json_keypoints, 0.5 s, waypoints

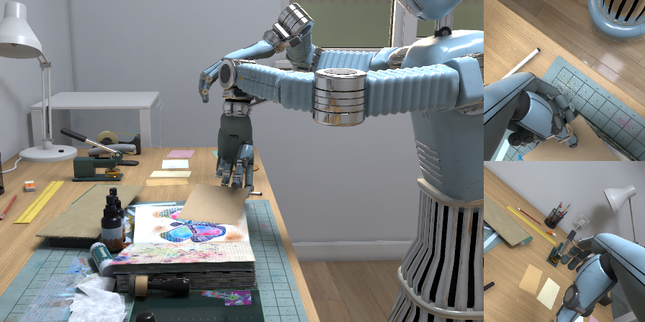R 581 -142 220, 0 0 -100, 100 0 0, 108, tips 16 23 126, 25 155 127, 7 155 127, -11 156 122, -28 156 103. L 581 126 57, 22 79 -56, 11 55 83, 8, tips 16 -69 128, 26 -93 127, 7 -95 127, -9 -63 71, -21 -61 63. Camera 635 1281 406, -5 -97 -24, -100 5 0
{"right": {"points": [581.4, -142.2, 339.8, 517.2, -142.3, 219.9, 645.2, -142.3, 219.7], "thumb": [16.1, 22.8, 126.3], "index": [24.9, 155.3, 127.3], "middle": [6.5, 155.1, 127.3], "ring": [-11.4, 155.8, 122.5], "little": [-28.0, 155.9, 103.0]}, "left": {"points": [554.4, 30.5, 125.0, 583.0, 133.6, 69.0, 579.7, 118.1, 45.7], "thumb": [16.2, -69.3, 128.4], "index": [25.6, -93.4, 127.2], "middle": [6.6, -94.6, 126.8], "ring": [-9.1, -63.2, 71.3], "little": [-20.6, -61.1, 62.5]}}

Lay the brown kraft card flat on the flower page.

{"right": {"points": [581.2, -142.5, 339.8, 517.1, -142.6, 219.9, 645.1, -142.5, 219.8]}, "left": {"points": [555.6, 27.7, 147.8, 584.9, 138.6, 111.0, 582.9, 131.1, 92.4], "thumb": [16.2, -80.9, 125.8], "index": [25.1, -91.9, 127.3], "middle": [6.6, -93.1, 126.8], "ring": [-9.2, -63.2, 70.3], "little": [-19.6, -61.1, 62.4]}}
